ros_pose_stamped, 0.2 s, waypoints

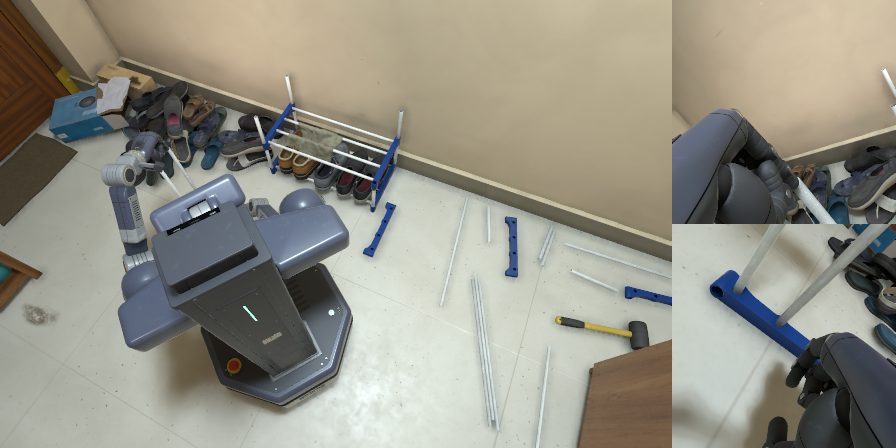R 536 -41 50, 3 3 -100, 77 64 4, 18, tips 17 24 107, 17 70 108, 6 43 74, -10 41 66, -21 39 59. L 604 67 579, 38 -32 -87, -75 45 -49, 0, tips 21 -44 80, 17 -46 124, 6 -43 74, -10 -41 66, -22 -38 60. Base. Camera -448 -77 1586, 44 -19 -88, -48 -88 -5
right_pose: {position: {x: 0.5356, y: -0.0409, z: 0.0502}, orientation: {x: 0.426, y: 0.904, z: 0.021, w: 0.008}}
right_gripper: {position: 0.0175}
right_thumb: {thumb_x: 0.0174, thumb_y: 0.0241, thumb_z: 0.1068}
right_index: {index_x: 0.0172, index_y: 0.0700, index_z: 0.1078}
right_middle: {middle_x: 0.0064, middle_y: 0.0433, middle_z: 0.0739}
right_ring: {ring_x: -0.0100, ring_y: 0.0406, ring_z: 0.0660}
right_little: {little_x: -0.0212, little_y: 0.0388, little_z: 0.0594}
left_pose: {position: {x: 0.6036, y: 0.0672, z: 0.5786}, orientation: {x: -0.468, y: 0.846, z: -0.241, w: 0.089}}
left_gripper: {position: 0.0000}
left_thumb: {thumb_x: 0.0208, thumb_y: -0.0439, thumb_z: 0.0803}
left_index: {index_x: 0.0174, index_y: -0.0461, index_z: 0.1239}
left_middle: {middle_x: 0.0061, middle_y: -0.0434, middle_z: 0.0743}
left_ring: {ring_x: -0.0102, ring_y: -0.0405, ring_z: 0.0663}
left_little: {little_x: -0.0223, little_y: -0.0384, little_z: 0.0596}
base: {forward: 0.0000, left: 0.0000, turn_left: 0.000}

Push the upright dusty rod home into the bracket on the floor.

right_pose: {position: {x: 0.5354, y: -0.0410, z: 0.0485}, orientation: {x: 0.429, y: 0.903, z: 0.023, w: 0.010}}
right_gripper: {position: 0.0182}
right_thumb: {thumb_x: 0.0174, thumb_y: 0.0240, thumb_z: 0.1068}
right_index: {index_x: 0.0166, index_y: 0.0714, index_z: 0.1076}
right_middle: {middle_x: 0.0064, middle_y: 0.0436, middle_z: 0.0734}
right_ring: {ring_x: -0.0101, ring_y: 0.0408, ring_z: 0.0659}
right_little: {little_x: -0.0215, little_y: 0.0395, little_z: 0.0586}
left_pose: {position: {x: 0.6029, y: 0.0673, z: 0.5622}, orientation: {x: -0.469, y: 0.853, z: -0.215, w: 0.073}}
left_thumb: {thumb_x: 0.0213, thumb_y: -0.0443, thumb_z: 0.0805}
left_index: {index_x: 0.0249, index_y: -0.0230, index_z: 0.1109}
left_middle: {middle_x: 0.0061, middle_y: -0.0432, middle_z: 0.0751}
left_ring: {ring_x: -0.0103, ring_y: -0.0405, ring_z: 0.0662}
left_little: {little_x: -0.0214, little_y: -0.0389, little_z: 0.0602}
base: {forward: -0.0001, left: 0.0001, turn_left: 0.001}
